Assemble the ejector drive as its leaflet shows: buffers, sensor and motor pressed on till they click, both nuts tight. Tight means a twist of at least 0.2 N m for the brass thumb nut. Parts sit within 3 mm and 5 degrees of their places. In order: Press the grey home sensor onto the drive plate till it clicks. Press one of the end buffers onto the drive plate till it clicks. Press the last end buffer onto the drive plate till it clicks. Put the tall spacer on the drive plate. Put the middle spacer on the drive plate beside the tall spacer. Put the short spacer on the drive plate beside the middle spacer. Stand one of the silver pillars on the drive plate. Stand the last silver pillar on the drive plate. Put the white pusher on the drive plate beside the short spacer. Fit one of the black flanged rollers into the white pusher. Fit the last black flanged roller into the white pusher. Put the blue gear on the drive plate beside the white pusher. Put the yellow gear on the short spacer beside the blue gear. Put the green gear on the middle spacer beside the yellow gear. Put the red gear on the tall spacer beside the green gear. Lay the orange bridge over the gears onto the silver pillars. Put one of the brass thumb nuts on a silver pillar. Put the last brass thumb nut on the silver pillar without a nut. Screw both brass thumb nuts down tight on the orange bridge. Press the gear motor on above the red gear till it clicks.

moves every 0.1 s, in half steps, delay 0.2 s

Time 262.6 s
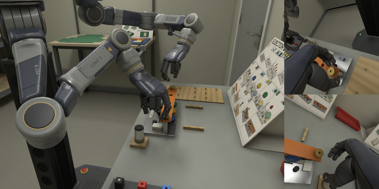C524 R501583391500600499593499463041t514519625i523574625m506575626r490541566l479539559e436561344 L528577468500600500563500577037t514479625i524427626m506427625r490460566l478461559e503528544

R463520479501480502500 L492488552500418500500
R481512491 L492486552501416502500e413494575
R493502498500498500500 L491486550501416502500e414482564
L493486550500414500500e412472556
L492486552500414500500e412468548
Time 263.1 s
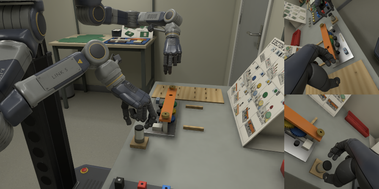C524 R495586388500600500597500476041t514519625i523574625m506575626r490541566l479539559e416560340 L527574481500600500498500600037t514479625i524427626m506427625r490460566l478461559e480527566

L489486557500416500500e413462539
L489488557498424501500e421466529
L490498546498446501500e442478516
L494506531501468502500
L498504515501486502500
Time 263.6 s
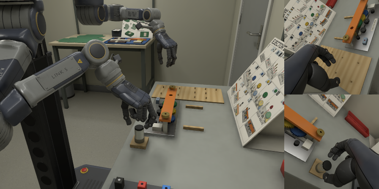C524 R495586387500600500597500476041t514519625i523574625m506575626r490541566l479539559e416560340 L525571495501600499433501574037t514479625i524427626m506427625r490460566l478461559e458518576

hold
hold
hold
R498516501
R498534501501500498500t501503500i500497500m500497500
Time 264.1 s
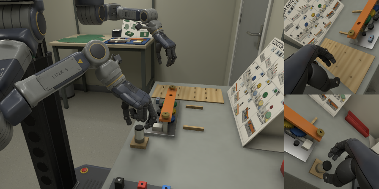C524 R495587387500600500597500476041t514519625i523574625m506575626r490541566l479539559e416560340 L525572497500600499428500569037t514479625i524427626m506427625r490460566l478461559e456518576

R500534500t501506499i500498500m500497499r500500499
R499524498t501503500i500497500m500497500r500499500
R498514499t500506499i500498500m500497499r500500499
Rt501511498i500495499m500495499r500500497l500500498
Rt500499500i501500500m501500500r500501500l500500501
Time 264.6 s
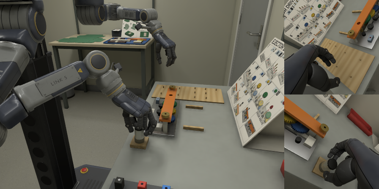C524 R495594387501600500597499476033t515523624i523571625m506571625r490540566l479539559e412562342 L525572497500600500428500569037t514479625i524427626m506427625r490460566l478461559e456518576

Rt500500501i500497501m500497501r500500501l500500501
Rt499495501i500497501m500501501
Ri500495500
R498500501i500493500
Rt500504499i500497499m500497499
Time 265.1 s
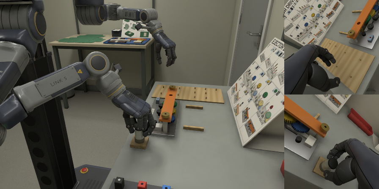C524 R495594387501600500597499476029t515524624i524566626m506570626r490540566l479539560e412562342 L525572497500600500428500570037t514479625i524427626m506427625r490460566l478461559e456518576

Rt501513497i499495498m500493498r500500498l500500498
R498500499t502519495i498492497m500490497r500500497l501500497
Rt501512497i499494498m500495498
Ri499493498m500495498r500500497l501501497
Rr500500497
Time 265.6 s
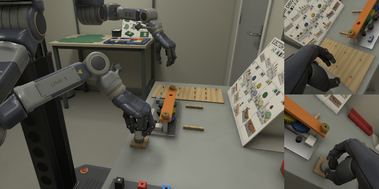C524 R495594387501600500597499476022t515528623i524564625m506566624r490540563l479539557e412562342 L525572497500600500428500570037t514479625i524427626m506427625r490460566l478461559e456518576

Rl501500498
Rr500500497l500500498
hold
R498494501r500501497l500500498
R499474502
R503450510r500501498l500501498e543492490
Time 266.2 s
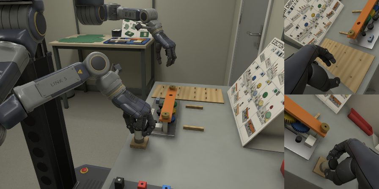C524 R495594387501600500597499476022t515528623i524564625m506566624r490540559l479540554e412562342 L525572497500600500428500570037t514479625i524427626m506427625r490460566l478461559e456518576

R518436534e590494495
R534436561t501513497i499493498m500494498r499501498e632494512
R544450583t501515496i499492498m500493498l500501499e651492532 L498500501
R550468594t501517495i499491497m500492497r499501499e647488549
R551480600r500501499l500501499e632484562
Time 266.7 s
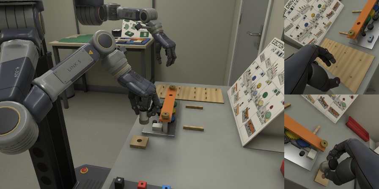C524 R502579399500600500597500476022t515528624i524564625m506566625r490542556l478541552e439560344 L525572497500600500428500570037t514479625i524427626m506427625r490460566l478461559e456518576

R552486602t502517495i498490497m499491497e616480571
R551490600e601478575
R551492598e587476579
R549494598e573476581
R547496593e558476579
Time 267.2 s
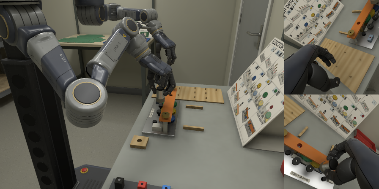C524 R517576427500600500597500476021t515528624i524564625m505566625r490543556l478542551e470554364 L525572497500600500428500570037t514479625i524427626m506427625r490460566l478461559e456518576

R536502569
R520510542
R509508516
R501502502
hold
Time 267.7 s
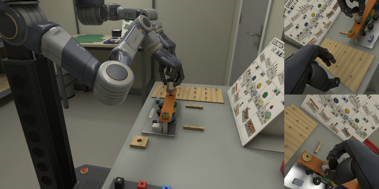C524 R526577444500600500597500476021t515528624i524564625m505566625r490543556l478542551e479551378 L525572497500600499428500569037t514479625i524427626m506427625r490460566l478461559e456518576

hold
hold
hold
R497498497
hold
hold
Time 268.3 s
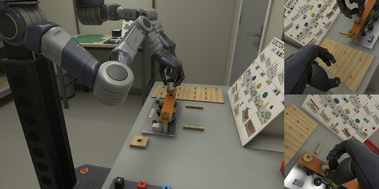C524 R526577443501600500597499476021t515528624i524564625m505566625r490543556l478542551e479551378 L525572497500600499428500569037t514479625i524427626m506427625r490460566l478461559e456518576

hold
R499498498
R501502496
R501506496
R499508496
R498508499
